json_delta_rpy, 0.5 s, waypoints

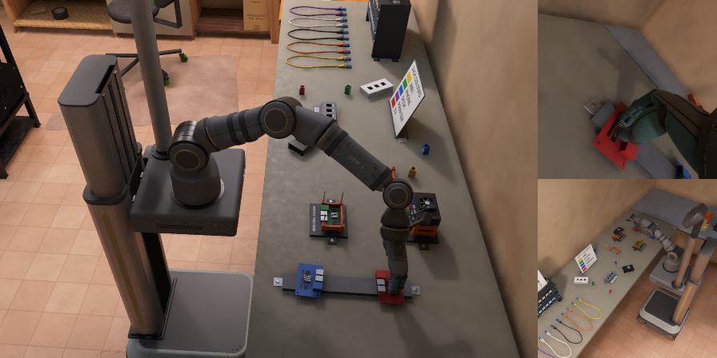R 564 -281 25, 1 0 -100, -1 -100 0, 12, tips 13 27 104, 17 51 106, 4 52 105. Base. Camera 305 -948 1000, -4 71 -70, 100 6 1

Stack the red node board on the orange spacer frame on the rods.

{"arm": {"position": {"x": -26.7, "y": 42.8, "z": 86.6}, "rotation": {"roll": -0.1, "pitch": 0.5, "yaw": -0.5}, "grip": 0.00, "thumb": {"thumb_x": 0.9, "thumb_y": 7.3, "thumb_z": -2.3}, "index": {"index_x": -0.3, "index_y": -5.1, "index_z": -1.4}, "middle": {"middle_x": 0.1, "middle_y": -2.7, "middle_z": -1.0}}, "base": {"forward": 0.0, "left": 0.1, "turn_left": 0.0}}
